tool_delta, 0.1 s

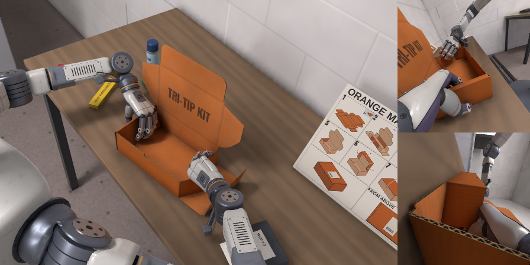R 87 930 736, 27 50 82, -89 -19 41, 0, tips 9 42 122, 21 52 125, 5 54 124, -13 55 123, -28 50 109. L -131 947 861, -8 92 -39, -77 19 61, 23, tips 14 -22 125, 21 -60 126, 4 -61 125, -13 -61 122, -28 -63 109. Base. Camera 1798, 5 73 68, 100 -7 0

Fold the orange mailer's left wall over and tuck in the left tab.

R510499509499496498500t511538477i498476488m500489494r501492497l500500500 L500502496509503498482t501497500i500502500m500505500r501498499l501505500 B500500500
